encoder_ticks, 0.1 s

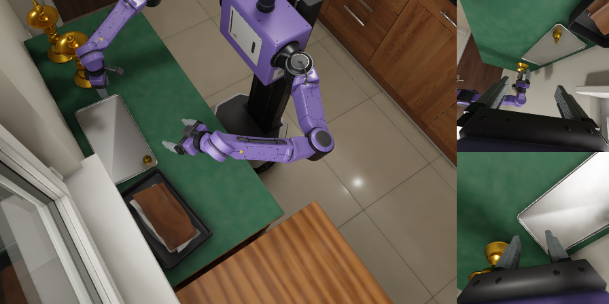R joints 102 16 64 46 84 98 -154, 664 -177 110, 0 0 -100, 50 87 0, 50. L joints 79 69 114 100 -35 -74 -23, 555 215 259, 29 -76 -58, 93 36 0, 93. Torso joints 693. Base. Camera 775 722 1335, -28 -30 -91, -83 56 7
3207,2228,2772,2576,3005,3164,300,50,2951,2833,3346,3180,1650,1210,1782,93,693,0,0,2048

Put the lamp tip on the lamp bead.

3207,2227,2772,2575,3005,3164,299,50,2959,2806,3340,3142,1648,1201,1776,93,693,-10,0,2048
